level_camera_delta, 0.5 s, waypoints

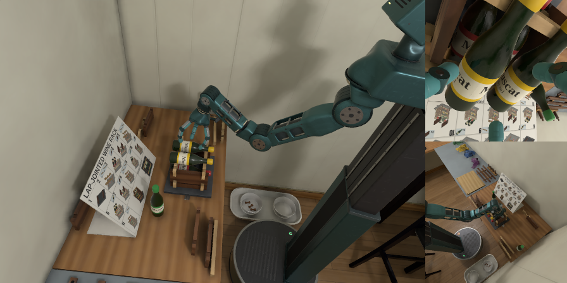R -14 822 814, -28 88 -39, -1 -41 -91, 88, tips 0 -53 152, 45 26 152, -45 26 152. Base. Camera 1026, 7 71 70, 100 -10 0

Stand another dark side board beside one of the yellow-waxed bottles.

R505480475514482501480t500513500i490494500m510494500 B500500500
